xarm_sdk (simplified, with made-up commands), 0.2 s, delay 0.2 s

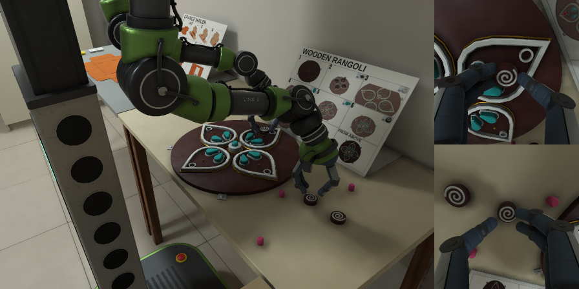R 364 -310 46, 0 0 -100, -46 89 0, 25, tips 0 -22 146, 12 20 146, -12 20 147. L 465 -4 54, -1 0 -100, 75 -66 0, 29, tips 0 24 146, 12 -22 147, -12 -22 147. Base. Camera -180 -726 598, 45 72 -53, 83 -56 -5
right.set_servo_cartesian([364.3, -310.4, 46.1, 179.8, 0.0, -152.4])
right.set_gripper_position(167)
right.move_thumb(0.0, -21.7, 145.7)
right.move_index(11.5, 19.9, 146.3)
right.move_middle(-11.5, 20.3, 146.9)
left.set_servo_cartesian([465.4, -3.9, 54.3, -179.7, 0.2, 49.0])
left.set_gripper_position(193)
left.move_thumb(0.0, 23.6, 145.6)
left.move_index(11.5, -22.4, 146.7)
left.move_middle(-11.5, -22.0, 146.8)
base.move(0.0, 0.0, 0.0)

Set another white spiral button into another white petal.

right.set_servo_cartesian([363.9, -310.5, 39.6, 179.8, 0.0, -152.4])
right.set_gripper_position(252)
right.move_thumb(0.0, -29.7, 145.7)
right.move_index(11.5, 28.9, 147.2)
right.move_middle(-11.5, 29.3, 146.9)
left.set_servo_cartesian([466.3, -3.7, 48.7, -180.1, -0.1, 49.5])
left.set_gripper_position(94)
left.move_thumb(0.0, 17.7, 144.0)
left.move_index(11.5, -17.5, 145.3)
left.move_middle(-11.5, -17.6, 145.1)
base.move(0.2, 0.2, 0.0)
